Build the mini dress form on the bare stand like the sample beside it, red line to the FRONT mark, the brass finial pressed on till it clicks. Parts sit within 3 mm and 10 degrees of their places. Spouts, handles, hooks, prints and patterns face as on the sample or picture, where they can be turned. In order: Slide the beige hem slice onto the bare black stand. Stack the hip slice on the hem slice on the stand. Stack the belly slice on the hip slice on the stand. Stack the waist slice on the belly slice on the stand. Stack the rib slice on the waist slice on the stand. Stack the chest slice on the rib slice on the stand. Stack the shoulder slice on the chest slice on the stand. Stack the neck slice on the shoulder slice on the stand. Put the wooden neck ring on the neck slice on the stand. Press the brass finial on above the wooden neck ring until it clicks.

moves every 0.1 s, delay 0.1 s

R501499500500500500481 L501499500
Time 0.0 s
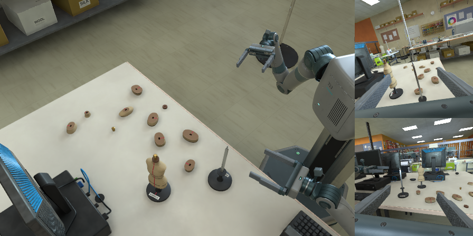C551 R592762551447507416419522554127e668830593 L579757409418507557557510581128e698797338

R493502501
R481506503501499500500
R465512503504498499500
R451519501508496497500
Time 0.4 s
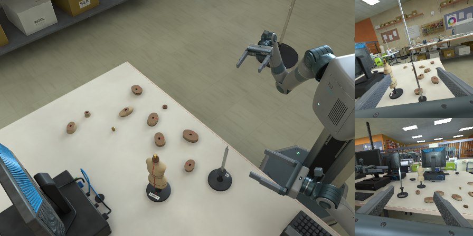C551 R585764552448509415418522553109e665830594 L579757408418507557557510581128e698797338

R443525495512494496500
R439529488516492495500
R439531480518491495500
R441532474519491495500e444473519
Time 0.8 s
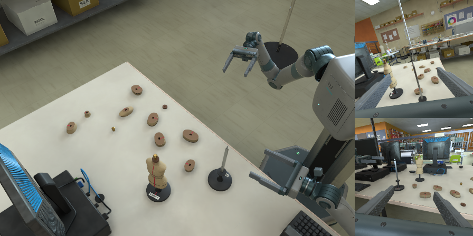C551 R568772548456523413414518548109e650823601 L579757409418507557557510581128e698797338

R444532469519492495500
R447532464519492496500
R449532461519492497500
R451533458519491497500e441474495
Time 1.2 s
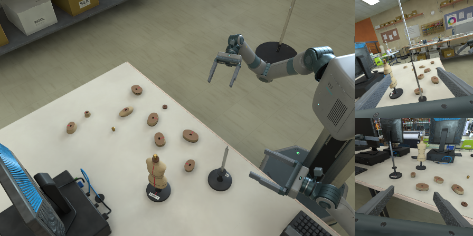C551 R548784535467544416410512542109e632814604 L579757409418507557557510581128e698797338

R454532456519491497500e439475487
R456532454519491498500e438477478
R457530452519491498500e439478471
R459530450519491499500e440479464
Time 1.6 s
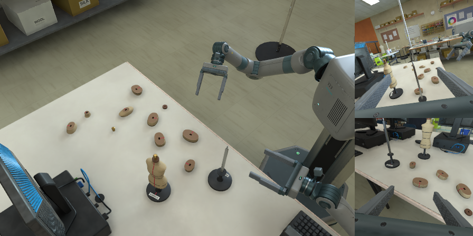C551 R536793523477560423407508535109e612807599 L579757409418507557557510581128e698797338

R461530449519491499500e443480458
R463533449519491500500e447482453
R468536450517492500500
R474540453516493501500
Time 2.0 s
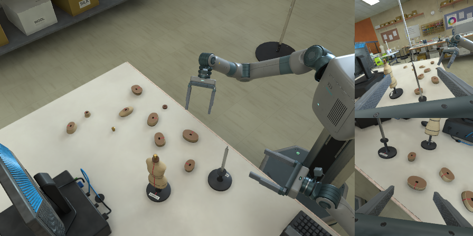C551 R522805504486576436403503525109e595801585 L579757408418507557557510581128e698797338

R481538460512495501500
R488533468
R493523479504498501500
hold
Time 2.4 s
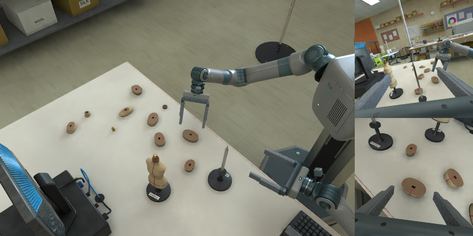C551 R518815495488581442402500521109e590801575 L579757408418507557557510581128e698797337

hold
hold
R501500500
hold
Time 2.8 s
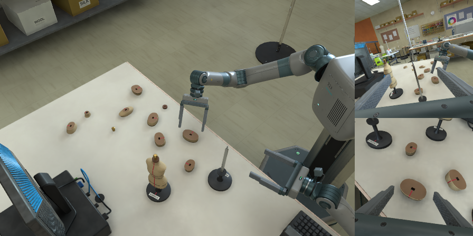C551 R518816494487581443402500521109e590801574 L579757408418507557557510581128e698797337

hold
L501499501
R501498501
hold
R501498501
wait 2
R500505495
R499512490500501500500
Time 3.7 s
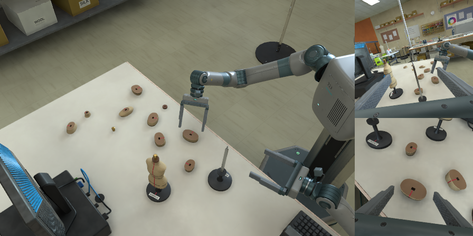C551 R518816494487581443402500521109e590801574 L579757409418507557557510581128e698797337

R498518485
R498520485
R498518487e502508486
R499514489499500500500
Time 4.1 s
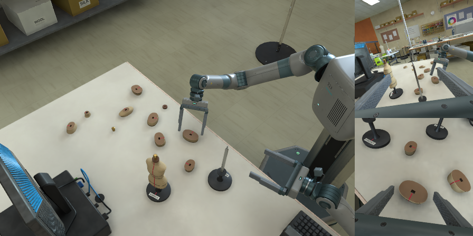C551 R517822489487581443402500522109e590803570 L579757409418507557557510581128e698797338

R499509494
hold
R501501499500500500500
hold
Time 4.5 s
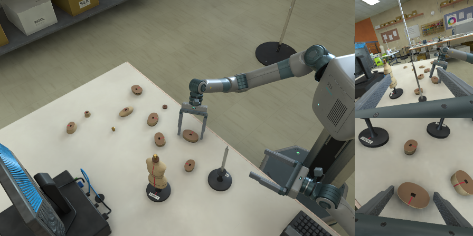C551 R517825487487581442402500522109e591804569 L579757409418507557557510581128e698797338

R501499500
hold
R500499500500500500463
hold
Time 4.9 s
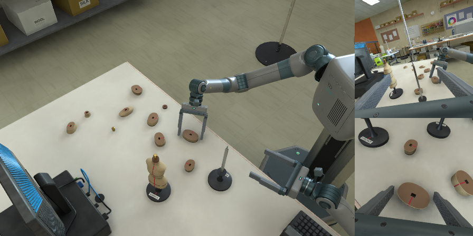C551 R517825487487581443402500522086e591804569 L579757409418507557557510581128e698797338

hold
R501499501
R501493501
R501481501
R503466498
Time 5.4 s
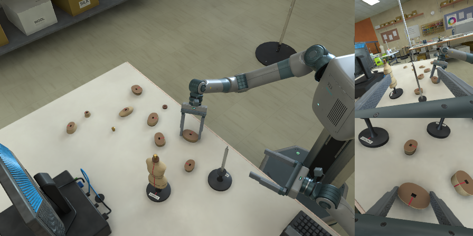C551 R517824487487581443402500522085e590804569 L579757409418507557557510581128e698797338

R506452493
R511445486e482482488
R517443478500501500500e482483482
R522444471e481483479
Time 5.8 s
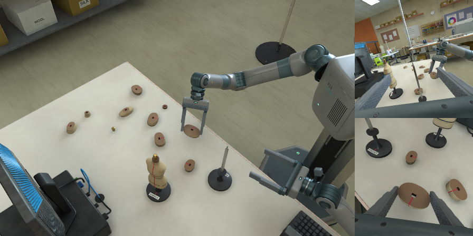C551 R520806482487581443403500522079e585798566 L579757409418507557557510581128e698797338

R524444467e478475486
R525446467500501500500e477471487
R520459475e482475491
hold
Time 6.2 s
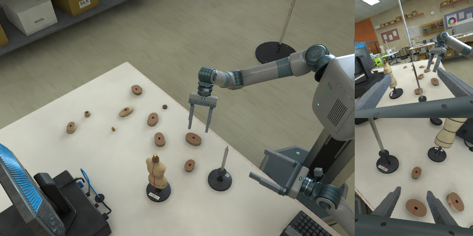C551 R527791473486581443403500524072e579790562 L579757408418507557557510581128e698797338

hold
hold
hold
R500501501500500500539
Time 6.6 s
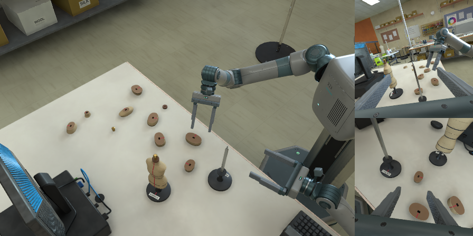C551 R528789472486581443403500524072e578789561 L579757409418507557557510581128e698797338

R497511504500502501500
R492523509501504502500
R489538517500506502500
R488549525500508502500
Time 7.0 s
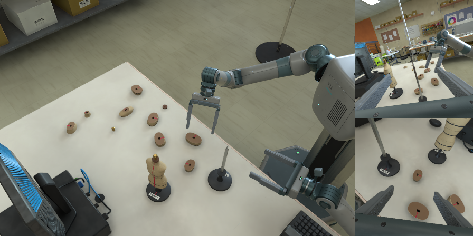C551 R526795474483581444404498527111e580792564 L579757408418507557557510581128e698797338

R490554533500509500500e529529527
R493551536499509499500e530527527
R496542534499508499500e526522524
R498531527499506499500
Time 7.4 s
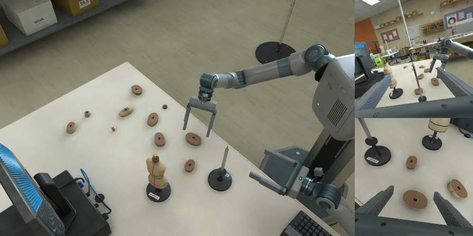C551 R523813485478581445407500537111e589801573 L579757409418507557557510581128e698797338

R499518517
R500508509
hold
hold
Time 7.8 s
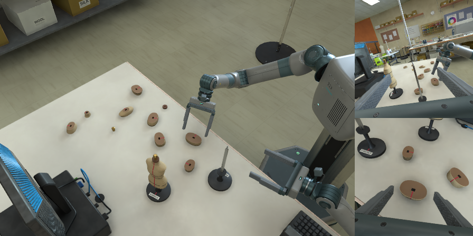C551 R523816488477581445408500539111e592803576 L579757409418507557557510581128e698797338

hold
R499506496501501500500
R498513491
R496518487
R496519486
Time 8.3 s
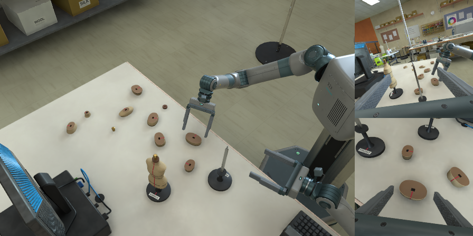C551 R522819487477581446408500539111e592804574 L579757409418507557557510581128e698797338

R496517488
R496514491
R498509494
hold
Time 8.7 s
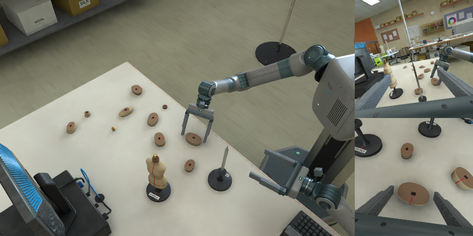C551 R520825483477581446408500539111e593806571 L579757409418507557557510581128e698797338

hold
hold
hold
R501499501500500500463
hold
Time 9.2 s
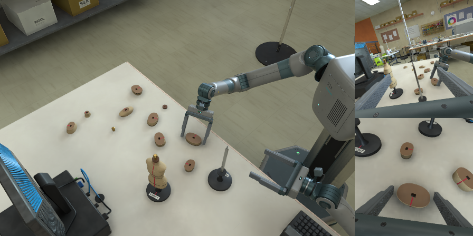C551 R520825482477581446408500539111e593806571 L579757409418507557557510581128e698797338

hold
hold
R500492500
R500479500
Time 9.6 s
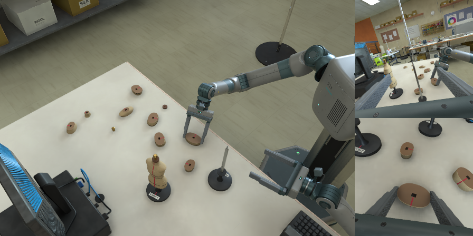C551 R520825482477581446408500539086e593806571 L579757409418507557557510581128e698797338

R502461498
R506445494e481481490
R511435488
R516431481
